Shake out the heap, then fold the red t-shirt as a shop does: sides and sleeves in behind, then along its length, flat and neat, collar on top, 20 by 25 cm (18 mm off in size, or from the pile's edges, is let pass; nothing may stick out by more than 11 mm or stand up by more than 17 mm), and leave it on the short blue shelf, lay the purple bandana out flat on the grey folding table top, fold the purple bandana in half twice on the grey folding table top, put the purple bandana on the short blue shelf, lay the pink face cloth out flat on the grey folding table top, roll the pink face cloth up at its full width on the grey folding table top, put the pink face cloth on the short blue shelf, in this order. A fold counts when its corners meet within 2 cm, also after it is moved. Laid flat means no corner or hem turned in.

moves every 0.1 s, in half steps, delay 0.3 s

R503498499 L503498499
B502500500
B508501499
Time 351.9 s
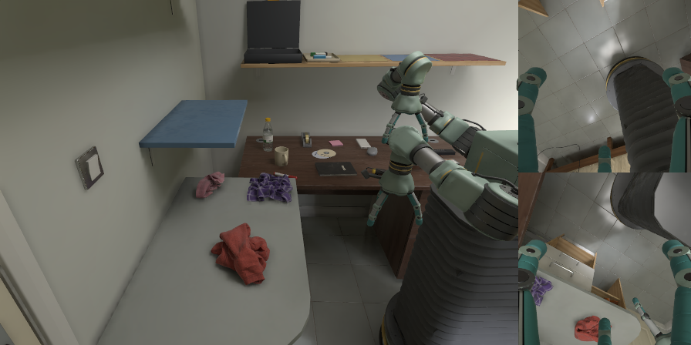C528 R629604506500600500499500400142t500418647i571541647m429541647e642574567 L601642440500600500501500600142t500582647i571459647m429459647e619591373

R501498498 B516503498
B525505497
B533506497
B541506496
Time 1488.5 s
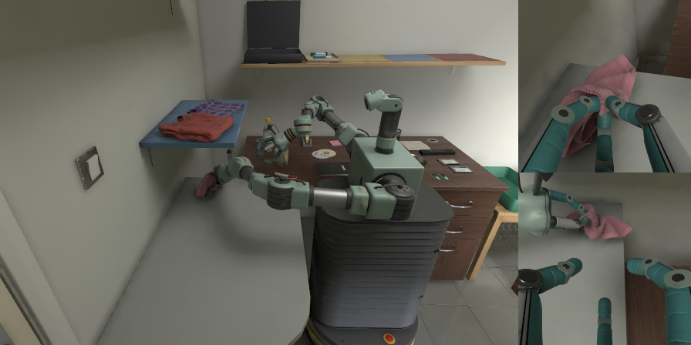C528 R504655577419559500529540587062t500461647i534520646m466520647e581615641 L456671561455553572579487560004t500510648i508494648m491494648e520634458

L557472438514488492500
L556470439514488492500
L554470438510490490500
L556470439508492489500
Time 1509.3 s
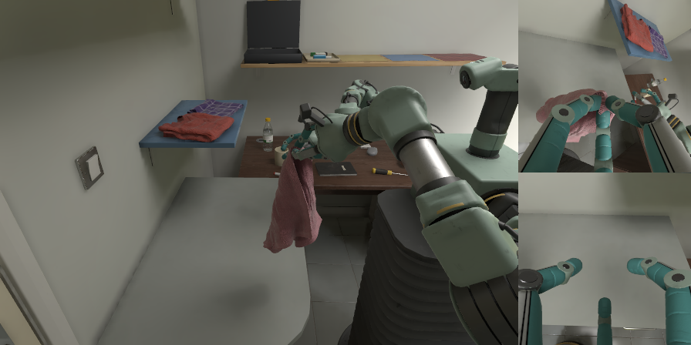C528 R527617495419559502532540586062t500461647i534520646m466520647e606578556 L524571406448553567489418557004t500510648i509495648m493493648e567571305

R497500494497498501500t500494500i505503500m495503500 L496496500
R488502489496496503500 L486496501
R475508479492492502500 L470496504501498498500
R465510472491490504500 L460496506
R462512466488488505500 L455496507
R461512463487488507500i501500500 L452494508502498501500
R464514462485486506500 L452494508502496501500
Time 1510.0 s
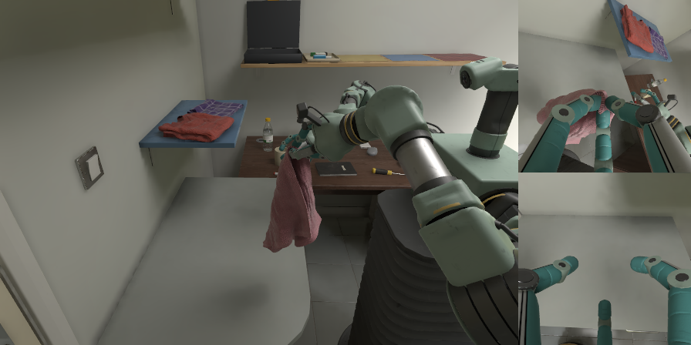C528 R525618493419558500530542586072t500456647i538522646m462522647e605579556 L522571406448553567489418557004t500510648i509495648m493493648e566571306

R466512461485486506500 L451494510503496499500
R467512459485486506500 L450494509
R468512458487486507500 L449494511
R471512457486486508500 L447494510500496500500
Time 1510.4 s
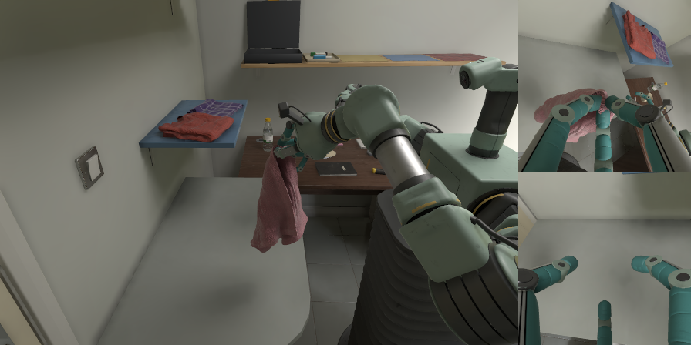C528 R518621487417556490523549584073t500455647i539522646m461523647e601582554 L514571408448553567488418556004t500510648i509495648m493493648e563572310

R475512454485486508500e474520490 L447496510503496499500
R482510454485484508500 L449496511503496499500
R486510451483484507500 L450494509
R491510450483484507500 L451494510501498498500
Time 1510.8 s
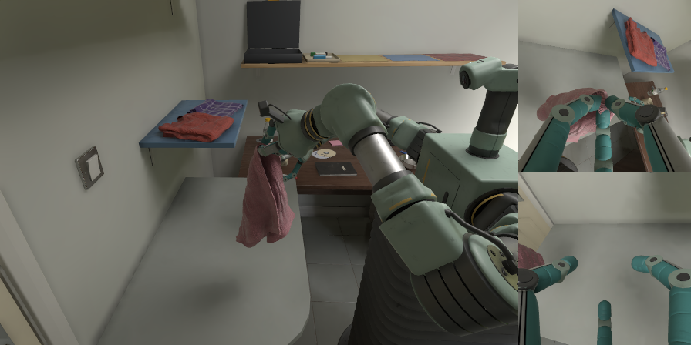C528 R512623480417552479514556581073t500455647i539522646m461523647e596586553 L505570410447553566486418555004t500510648i509495648m493493647e560572314

R492510448480484507500 L451494510
R493510446480484507500 L452494513501498498500
R491510445480484507500e474560488 L453494511503498499500
R494508444480484507500e476580489 L453494511e487504525
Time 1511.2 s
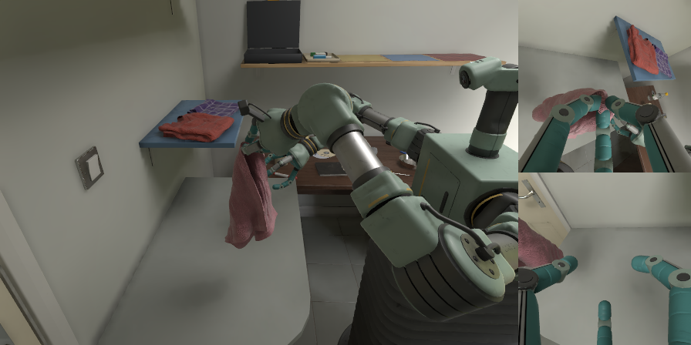C528 R509625472417546467505564576073t500455647i539522646m461523647e593590552 L496570412447553566485417554004t500510648i509495648m493493647e556572319

R494508444480484507500e480596487 L454496509503498499500e481500535
R496506445482484508500e483596486 L456494510
R496508445482484508500e482594479 L457496513501498498500
R496508445482484508500e482586474 L458496511
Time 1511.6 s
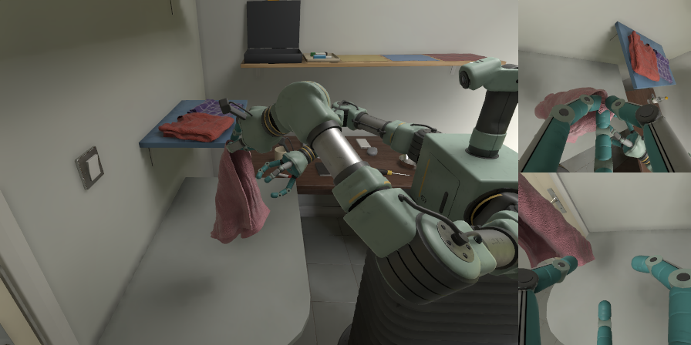C528 R508627463419539456497572570073t500455647i539522646m461523647e589599550 L488569414447553566483417554004t500510648i509496648m493493647e553572324

R496506445480486507500e483580473 L459496512503498499500
R498506444481486506500e482572470 L460494510503496499500
R500506445483486507500e483568468 L462496511
R501504453485488506500e486556472 L466494509
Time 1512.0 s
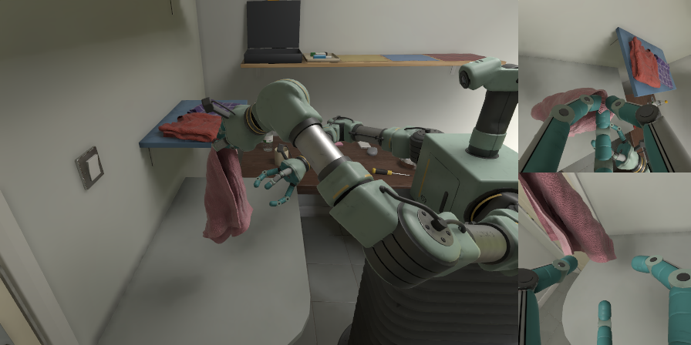C528 R506628453423529444486579560073t500455647i539522646m461523647e586614547 L479569416447553566482417553004t500510648i509496648m493493647e551571330

R501502464488490505500e490542476 L476496507
R501498478 L486496504
hold
hold
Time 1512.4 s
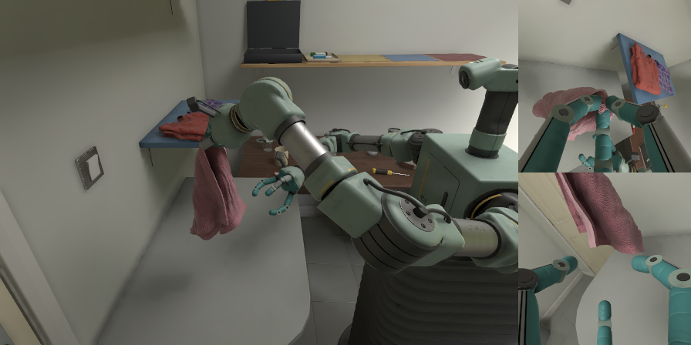C528 R506630444427520435479584550073t500455647i539522646m461523647e583626543 L472569418446553566481417552004t500510648i509496648m493493647e548571336

hold
R503498499
hold
hold
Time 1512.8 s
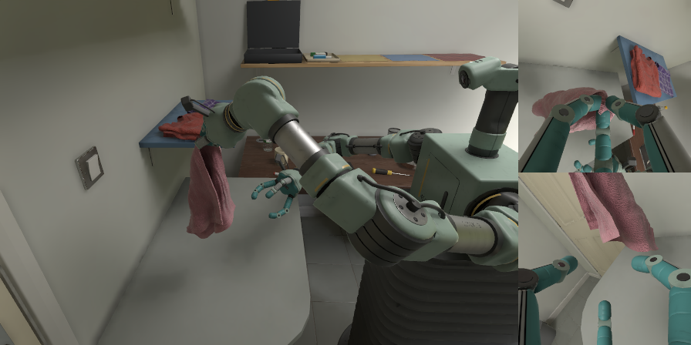C528 R505629441428517433477585547073t500455647i539522646m461523647e583629541 L470568419446553566481417552004t500510648i509496648m493493647e548571338

L503498499501500498500
hold
hold
hold
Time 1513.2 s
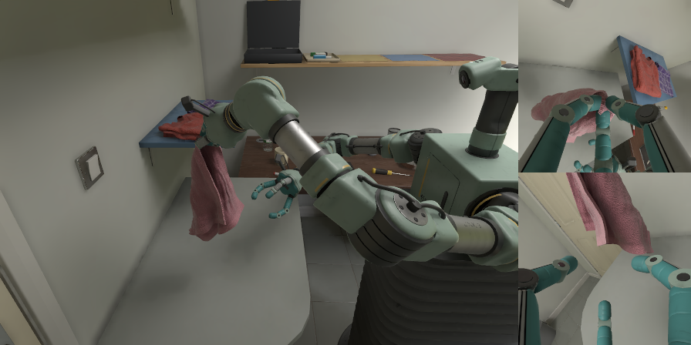C528 R505630441428517433477585547073t500455647i539522646m461523647e583629541 L470568419446553565481417552004t500510648i509496648m493493647e548571338

hold
hold
hold
hold
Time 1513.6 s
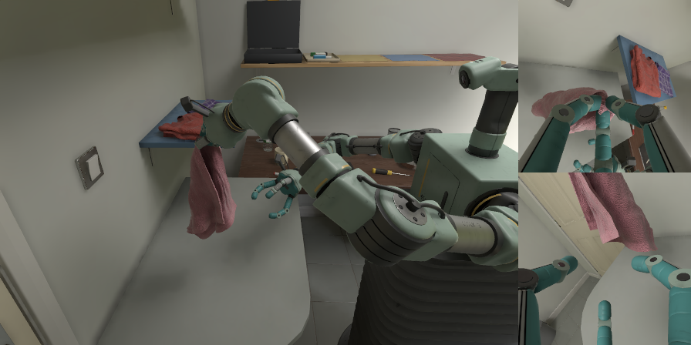C528 R506630441428517433477585547073t500455647i539522646m461523647e583629541 L470569419446553566480417551004t500510648i509496648m493493647e548571338

hold
hold
hold
L504496497
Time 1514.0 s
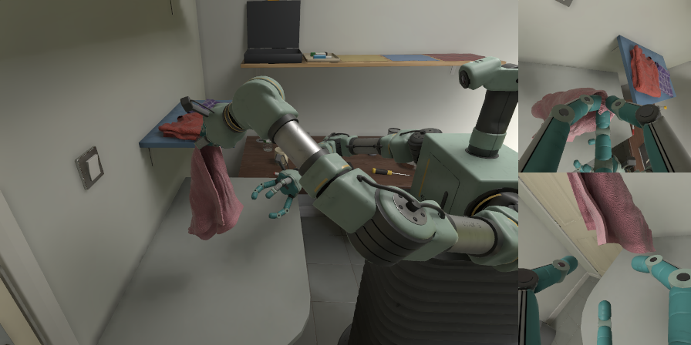C528 R506630441428517433477585547073t500455647i539522646m461523647e583629541 L470569419446553566480417551004t500510648i509496648m493493647e548571338

hold
hold
hold
hold
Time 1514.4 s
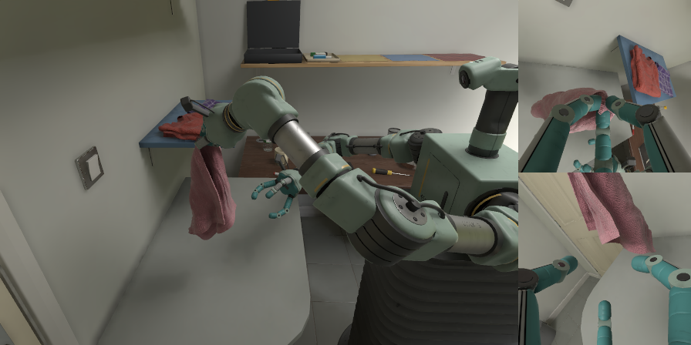C528 R505630441428517433477585547073t500455647i539522646m461523647e583629541 L470569419446553566480417551004t500510648i509496648m493493647e548571338

hold
hold
hold
hold
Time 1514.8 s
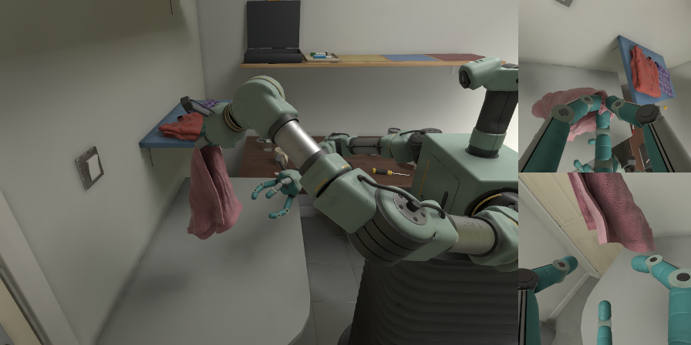C528 R506630441428517433477585547073t500455647i539522646m461523647e583629541 L470568419446553566480417551004t500510648i509496648m493493647e548571338

hold
hold
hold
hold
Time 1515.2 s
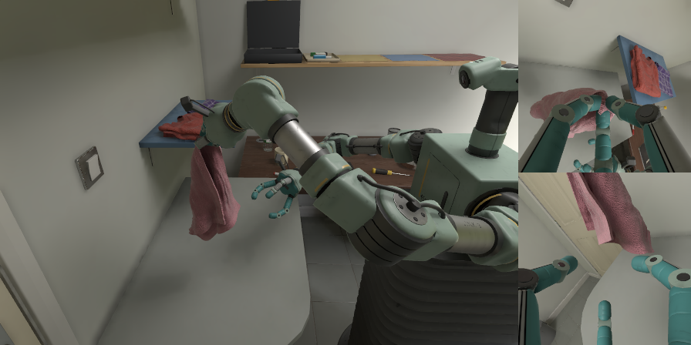C528 R505630441428517433477585547073t500455647i539522646m461523647e583629541 L470568419446553566480417551004t500510648i509496648m493493647e548571338

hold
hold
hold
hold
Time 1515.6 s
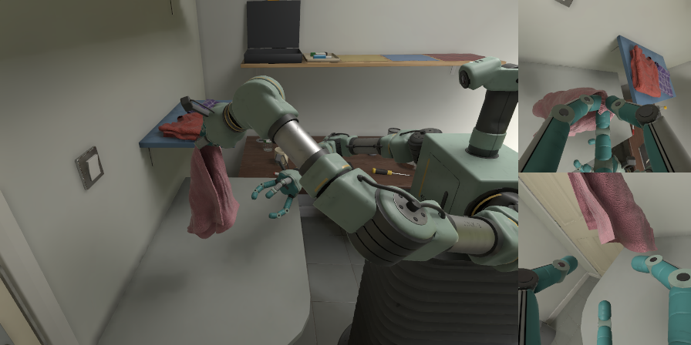C528 R506630441428517433477585547073t500455647i539522646m461523647e583629541 L470568419446553566480417551004t500510648i509496648m493493647e548571338

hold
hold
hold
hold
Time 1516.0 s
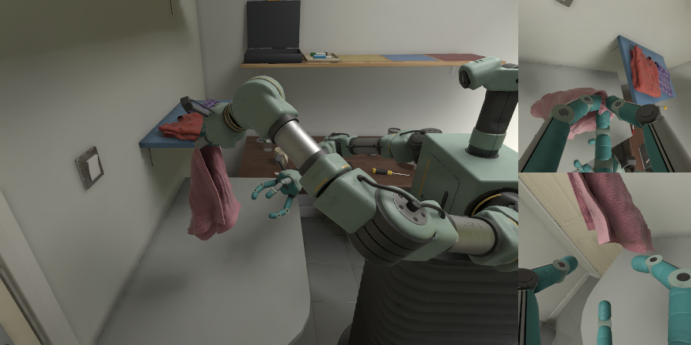C528 R506630441428517433477585547073t500455647i539522646m461523647e583629541 L470568419446553566480417551004t500510648i509496648m493493647e548571338

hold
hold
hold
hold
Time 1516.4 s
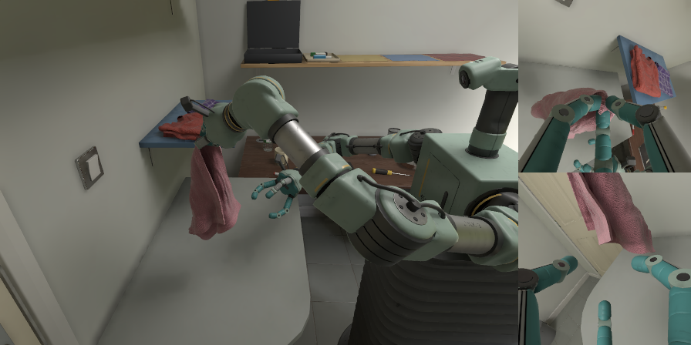C528 R506630441428517433477585547073t500455647i539522646m461523647e583629541 L470568419446553566480417551004t500510648i509496648m493493647e548571338

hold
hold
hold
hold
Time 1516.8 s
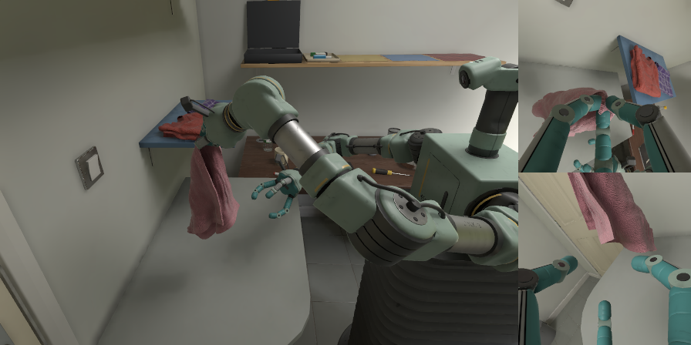C528 R506630441428517433477585547073t500455647i539522646m461523647e583629541 L470568419446553566480417551004t500510648i509496648m493493647e548571338

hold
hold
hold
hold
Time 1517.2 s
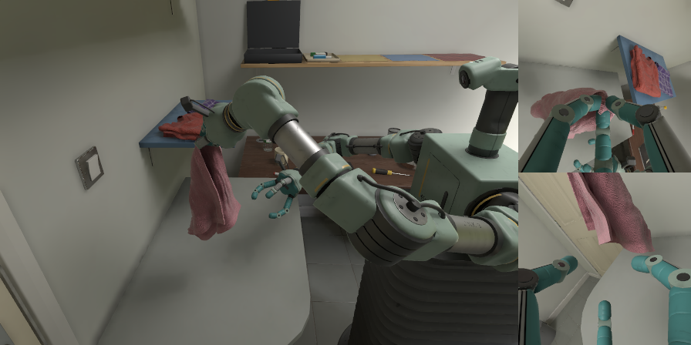C528 R506630441428517433477585547073t500455647i539522646m461523647e583629541 L470568419446553566480417551004t500510648i509496648m493493647e548571338

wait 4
R496494498498498499500
R489490499495496497500e493498496
R480484498492494493500e489494494
R473478499489492492500
